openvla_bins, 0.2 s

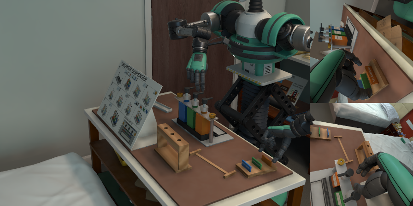R 190 -67 1582, 6 91 41, -28 41 -87, 23, tips 15 27 124, 24 65 125, 7 65 125, -10 40 66, -21 39 60. L 416 187 1421, -51 85 13, 39 36 -84, 42, tips 15 -7 125, 15 -86 125, 6 -43 74, -10 -40 66, -22 -39 60. Base. Camera 1627, -1 -92 -40

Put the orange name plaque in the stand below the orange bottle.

112 117 157 128 139 133 43 128 131 128 128 127 128 128 128 128 128 128 128 128 128 128 128 130 129 128 128 128 114 128 128 128 128 128 128 128 128 128 128 128 128 128 128 128 128 128 128
